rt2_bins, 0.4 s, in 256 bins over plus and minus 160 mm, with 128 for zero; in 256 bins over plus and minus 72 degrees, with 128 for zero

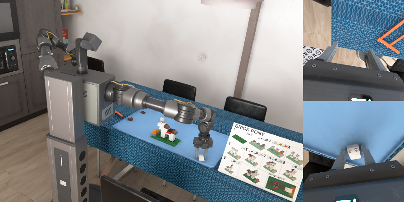R 253 -723 26, 0 0 -100, 49 -87 -1, 44. L 450 350 188, 0 0 -100, -17 -99 0, 85. Base. Camera -1214 -964 1025, 84 34 -41, 40 -91 7

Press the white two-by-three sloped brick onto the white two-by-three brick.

0 128 128 126 127 128 128 210 128 128 128 128 128 128 58 128 128 128
